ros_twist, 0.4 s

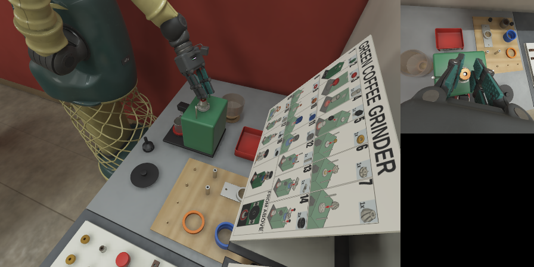R 655 -145 1029, 53 -20 -82, -37 -93 -1, 22. Camera 879 -715 1491, -26 61 -75, 93 37 -2

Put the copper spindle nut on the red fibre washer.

twist: {linear: {x: 0.000, y: 0.000, z: 0.003}, angular: {x: 0.00, y: -0.01, z: 0.00}}
gripper: {position: 0.036}
